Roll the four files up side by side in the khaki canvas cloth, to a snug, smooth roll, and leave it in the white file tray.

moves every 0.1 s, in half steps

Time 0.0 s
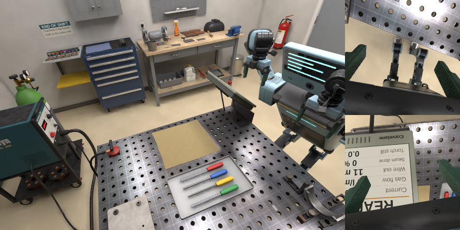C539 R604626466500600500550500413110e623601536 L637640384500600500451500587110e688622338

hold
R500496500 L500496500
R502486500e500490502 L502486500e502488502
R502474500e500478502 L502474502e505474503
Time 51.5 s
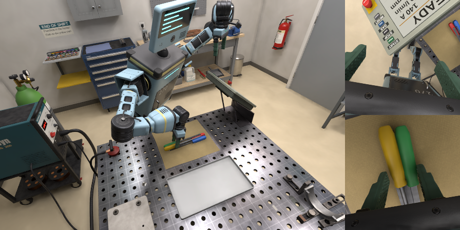C539 R489699423480598494469499595045e437627386 L561596503500600500446500416110e570577570

R500492500
R500482500498500500500
R500470500
R500462500500502500500
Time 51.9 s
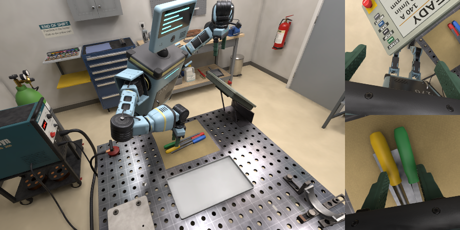C539 R489696423480598493469500595045e437626386 L561596503500600500446500416110e570577570

R502450500500512500500
R504438501500522500500e496470501
R509424498500526500500
R515414495500526500500
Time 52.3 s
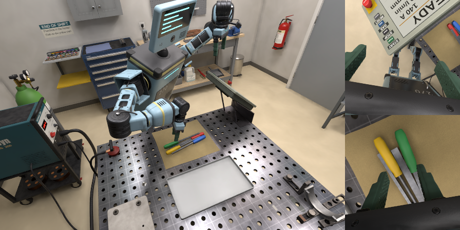C539 R490682423480598496482500598045e435620386 L561596503500600500446500416110e570577570

R522412494500528500500
R528412491500528500487
R535416491500528502500e523460507 Le500500502
R539418489500528502500e529458510
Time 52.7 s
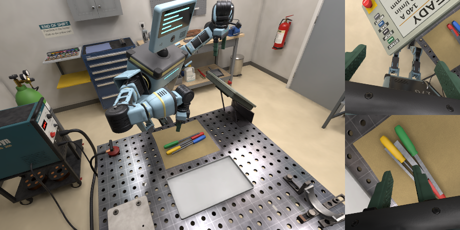C539 R495663421479598500502500600032e438613387 L561596503500600500446500416110e570577570

R541426490500526500500e531464510
R541434488500526500500
R537446489500528500500
R530460492500526500500
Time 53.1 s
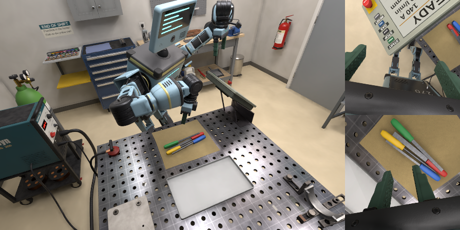C539 R504649419480598505522500597032e444606389 L561596503500600500446500416110e569577570

R517478495498516500500
R506492499
hold
hold
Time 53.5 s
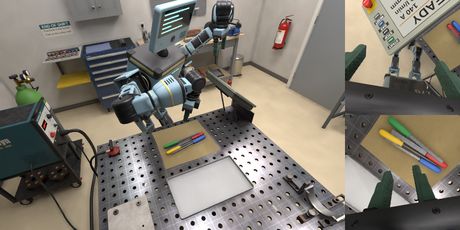C539 R506646418480598506529501596032e446605390 L561596503500600500446500416110e570577570

hold
B499498499
B497495498
B495491496
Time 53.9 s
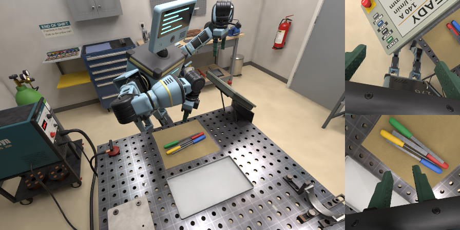C539 R505646418480598505529501596032e445605389 L560596502500600500446500416110e569577569

B493487494
B491483493
B489480492
B487476490
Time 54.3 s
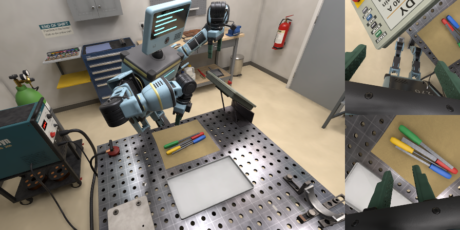C539 R494646412480598506532501595032e435605386 L552596495500600500444500417110e563577563

B485473488
B483471487
B482469487
B481466486
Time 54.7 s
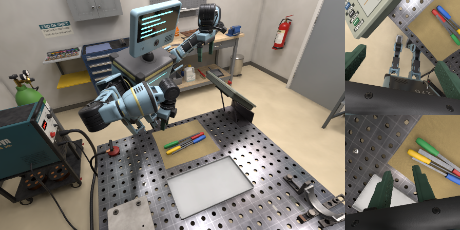C539 R476646404480598507535501594032e417605380 L537596485500600500441500419110e551577553

B480464485
B480463484
B479463484
B478462483
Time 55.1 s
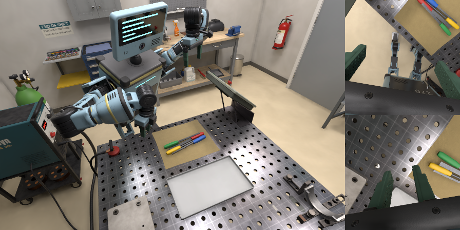C539 R457646396481598508539500592032e394605374 L520596473500600500437501422110e536577540

B478461483
R498500500 B479461483
B479462484
B479463484
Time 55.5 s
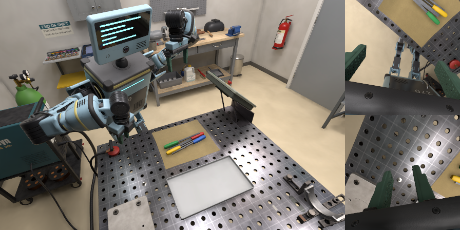C539 R430646386481598509544500590032e369605368 L498596460500600500433501426110e520577527

B480464485
B480465485
B482468486
B483470487
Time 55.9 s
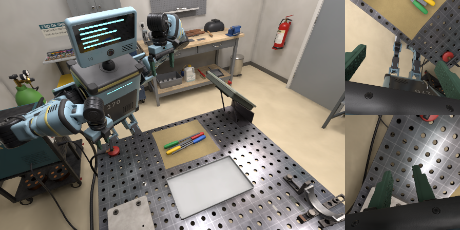C539 R409646379482598510548500588032e347605364 L480596451501600500430501429110e504577516

B485473488
B486475489
B488478491
B490482493
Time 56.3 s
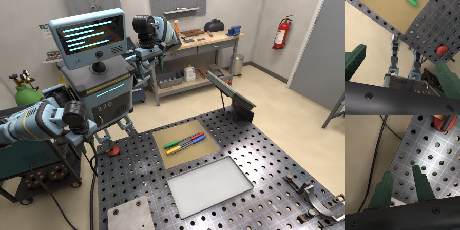C539 R395646376482598510551500586032e330605362 L468596445501600500428501431110e493577509

B492486494
B494489495
B496493497
hold
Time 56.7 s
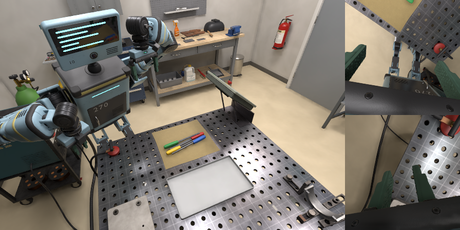C539 R388646374482598510552500586032e323605361 L462596442501600500427501432110e487577506

hold
hold
R502504500e505512497 L502504500
R500516500e509548487 L500516498e505516497
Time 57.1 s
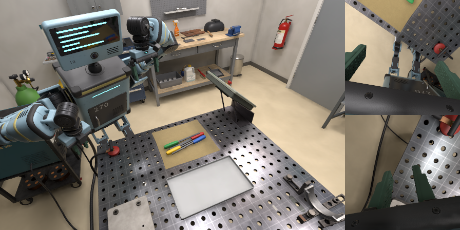C539 R389647374482598510552501586032e323606361 L463597443500600500427500432110e488577506

R498534498502500500500e516586483 L501534496502500500500e507534493
R500548498e518602481 L503546496e509546494
R500554500e513586486 L502552498e511548496
R500550502e506560491 L500548500e510544500
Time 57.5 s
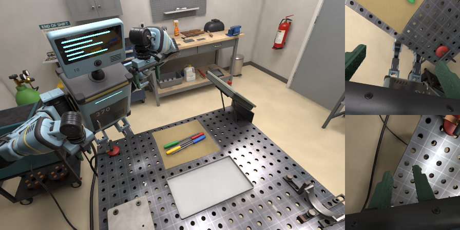C539 R388658374482598511552500586032e326625358 L463607442500600501427501432110e490586505

R500538500e503540495 L500540502e506538499
R500534500e503536495 L500536502e504538499
R500536500e501540494 L500536502e504540499
R500540500e501542494 L498538502e504542499
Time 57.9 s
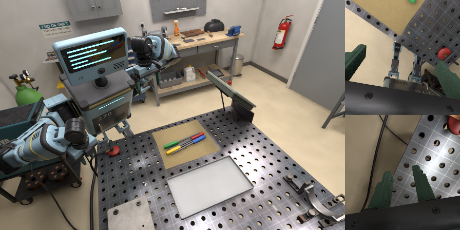C539 R388666374482598511552500586032e326634356 L463616442500600501427501432110e491595504

R500540500e501544496 L498540502e504542499
R498534500e501540496 L498534502e502540498
R498520500498500500500e501530496 L498520502498500500500e500530498
hold
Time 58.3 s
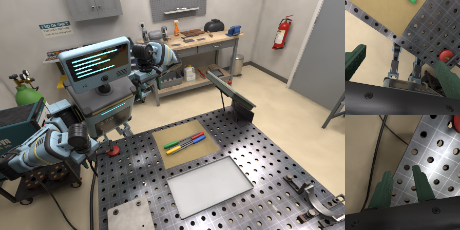C539 R388672374482598510552501586032e327642355 L462621442500600500427500432110e491603504

hold
hold
hold
hold
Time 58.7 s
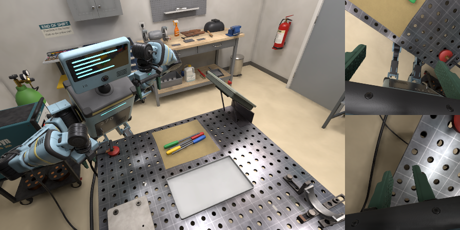C539 R388671374482598510552501586032e327642355 L462621442500600500427500432110e491603504

R520500512500516500500e512486500 L516510499504522499500e503502505
R540498524500532500500e526472503 L535520499506544499500e507506507
R561498532500542500500e540460506 L553530498506552499500e512512511
R574498539500550498500e552462506 L564538496506552499500e516520509
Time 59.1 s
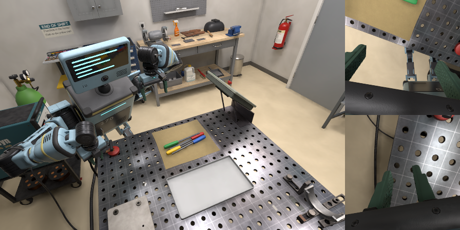C539 R398671379485598514571501570032e332637356 L471626442502600504410503457110e493604505

R589496546500556498500e567470509 L575546494506552499500e521526508
R600498552500560498500e581478512 L585554494507552497500e523534507
R605500556500564498500e584480517 L587558493507552497500e526540505
R607502556500568498500e584482521 L587560493506554499464e526546503
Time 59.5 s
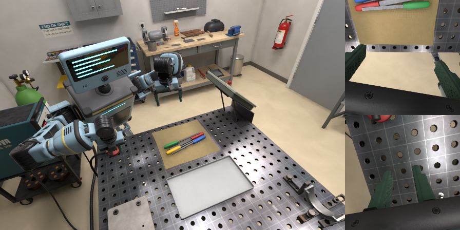C539 R420670390493598519595501531032e349631358 L488638440505600508400505495110e498611506

R608504554500570498500e580482526 L583562494506552499500e522540504
R608508554500572498540e578484530 L581566494507552497500e515526509
R608510554499572496540e577484536 L579568493507554497500e513524509
R608512552499572496540e578486540 L576572495507554497500e515532505
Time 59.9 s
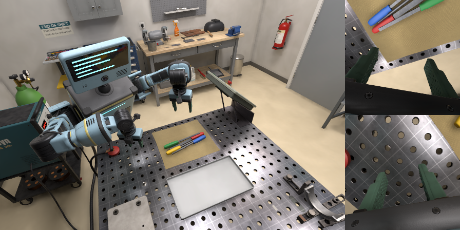C539 R443672401504598520598501479058e367627365 L506652439509599511406505534074e501618507

R606518550500570498540e577490546 L571578494507552497500e517542505
R606522550500568498529 L567580493505552497500e516540501
R604530549499566496500 L560584494506552499500e514540503
R601534547499562496500 L554586496506552499500
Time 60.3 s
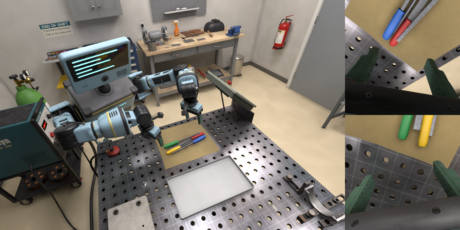C539 R466677411513598516575500434094e384625376 L520670438514598511426503567074e505627507

R590540538498556498500 L542584496505552497500
R579544532500552498500 L531580496505552497500
R562544525500544498500 L519566498504540499500
R546542517498534498500 L509554498504524499500
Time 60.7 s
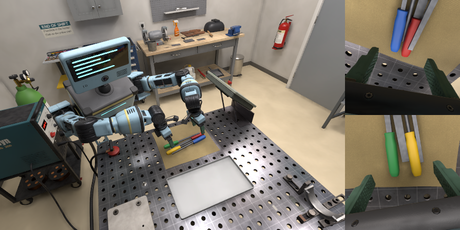C539 R481686417518598510547500412094e398629388 L526686437518598510452500588074e507635508

R530534512498520498500 L504540499502512498500
R521524508 L500530500
R511514504 L500516500
hold
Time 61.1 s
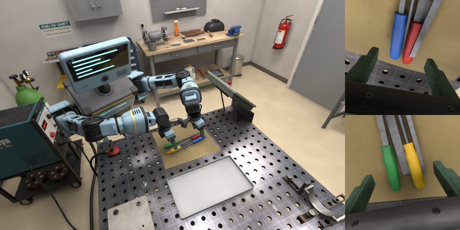C539 R485691419519598508542500409094e402632392 L526691437519598510455500589074e508639508

hold
hold
hold
R500518498 L498518502498498502500e501500506
R499534496502500500500 L498538502498498502497
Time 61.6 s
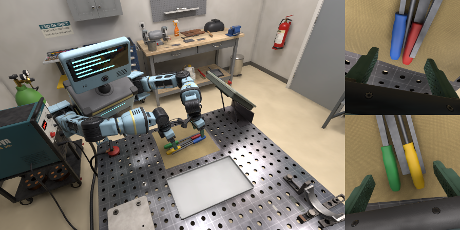C539 R485692419519598508542499409094e402633392 L526692437519598509454500589074e508639509

R499544496 L500546502
R500540498500498500496 L498542500500500500496
R500534500 L498534500500500500497
R500524502500500500496 L500526500500500500496
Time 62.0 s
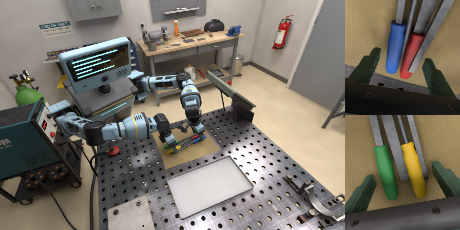C539 R485701418519598509543500410090e402637391 L525701437518598509454500589068e508642509

R500514500 L500514500
R500508500500500500496 L500508500500500500496
R500506502 L500504500
R499504504500502500496 L500502500500500500496
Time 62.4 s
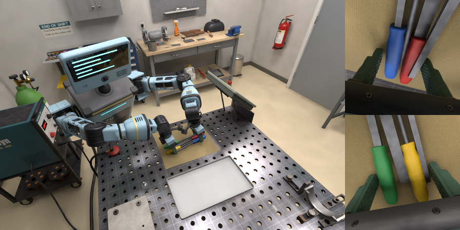C539 R485703418519598509543500410082e402638391 L525703437518598509454500589061e509643509

R497502505 L500500500500502500500
R497500505500502500496 L500500498500504500496
R497500505500504500500 L500500498500506500500
R499500504500504500496 L500500498500506500496
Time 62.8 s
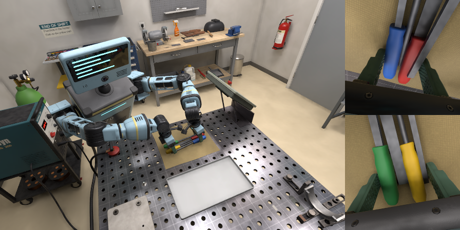C539 R485703419519598509541500409074e402638391 L526703437519598509456500590053e509644509

hold
R500498502502500500496 L500500500500502500496
R500498502506500501500
R500498500509500504496 L500502500500500500496
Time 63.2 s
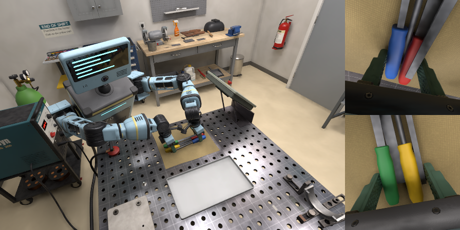C539 R484703420519598510540502408067e402638391 L526703437519598508458500591047e509644509

R500496500513500507500 L500502500500500500500
R500498502513502507496 L500502500500502500500
R500498502513502507500
R499498504513500505496 L500502500500502500496
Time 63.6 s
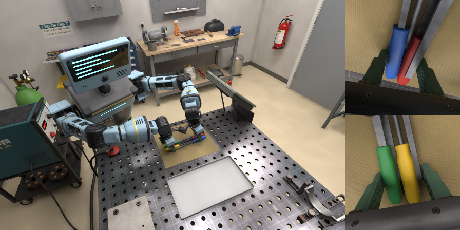C539 R484702420514597519539512409059e403641390 L526703437519598508459501591046e509643509

R499498504507500504500
R500498502502502500496
L500504502500500500500
R500500500500500500496
